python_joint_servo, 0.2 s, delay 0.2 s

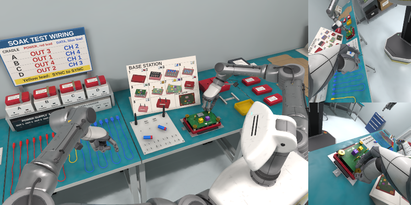R joints 77 74 -84 85 137 -68 -84, 613 -376 53, 0 0 -100, -13 99 0, 14, tips 16 34 134, 26 64 135, 6 65 135, -11 47 60. L joints 113 91 -102 118 134 -64 -49, 512 321 231, 0 14 -99, -6 99 14, 0, tips 27 -85 102, 31 -119 131, 6 -44 70, -11 -41 63. Torso joints 625. Base. Camera -113 455 998, 65 -40 -65, -54 -84 -1
right.servo_j([1.337, 1.294, -1.460, 1.481, 2.384, -1.195, -1.462])
right.gripper.move(0.014)
right.move_thumb(0.016, 0.034, 0.134)
right.move_index(0.026, 0.064, 0.135)
right.move_middle(0.006, 0.065, 0.135)
right.move_ring(-0.011, 0.047, 0.060)
left.servo_j([1.970, 1.592, -1.772, 2.051, 2.331, -1.112, -0.852])
left.gripper.move(0.000)
left.move_thumb(0.027, -0.085, 0.102)
left.move_index(0.031, -0.119, 0.131)
left.move_middle(0.006, -0.044, 0.070)
left.move_ring(-0.011, -0.041, 0.063)
torso.move(0.625)
base.move(0.000, 0.000, 0.000)

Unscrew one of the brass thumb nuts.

right.servo_j([1.336, 1.317, -1.467, 1.516, 2.378, -1.136, -1.393])
right.gripper.move(0.016)
right.move_thumb(0.016, 0.033, 0.134)
right.move_index(0.026, 0.065, 0.135)
right.move_middle(0.006, 0.066, 0.135)
left.move_thumb(0.027, -0.085, 0.103)
left.move_middle(0.006, -0.043, 0.070)
left.move_ring(-0.010, -0.040, 0.064)
